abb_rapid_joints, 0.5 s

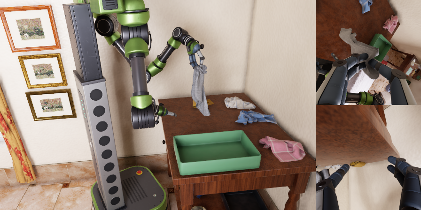R joints -69 -39 117 -66 -77 -17, 319 -64 824, 69 46 -56, -55 84 1, 89, tips 0 -54 146, 12 52 147, -12 53 147. L joints -34 27 116 45 -86 152, 465 -194 1137, 5 -47 -88, 10 -87 47, 0, tips 0 8 142, 12 -8 144, -12 -9 144. Torso joints 629. Base. Camera -327 -1252 1542, 39 81 -43, 89 -46 -5
T_ROB_R: MoveAbsJ [-68.8,-38.7,117.4,-66.0,-76.9,-17.0], vmax, fine, tool0;
T_ROB_R: g_MoveTo 89.3;
T_ROB_R: Set_thumb [0.0,-53.9,145.7];
T_ROB_R: Set_index [11.5,52.5,146.8];
T_ROB_R: Set_middle [-11.5,52.5,146.9];
T_ROB_L: MoveAbsJ [-34.0,26.5,116.0,45.3,-85.7,152.1], vmax, fine, tool0;
T_ROB_L: g_MoveTo 0.0;
T_ROB_L: Set_thumb [0.0,8.4,141.9];
T_ROB_L: Set_index [11.5,-8.4,144.4];
T_ROB_L: Set_middle [-11.5,-8.8,144.3];
Set_torso [628.8];
Set_base [0.0,0.0,0.0];

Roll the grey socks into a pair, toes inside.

T_ROB_R: g_MoveTo 89.8;
T_ROB_R: Set_thumb [0.0,-53.7,145.6];
T_ROB_R: Set_index [11.5,52.6,146.5];
T_ROB_R: Set_middle [-11.5,52.6,146.5];
T_ROB_L: MoveAbsJ [-38.8,31.2,111.5,41.2,-81.8,154.8], vmax, fine, tool0;
T_ROB_L: Set_thumb [0.0,-13.3,128.6];
T_ROB_L: Set_index [11.5,9.7,135.3];
T_ROB_L: Set_middle [-11.5,9.4,135.2];
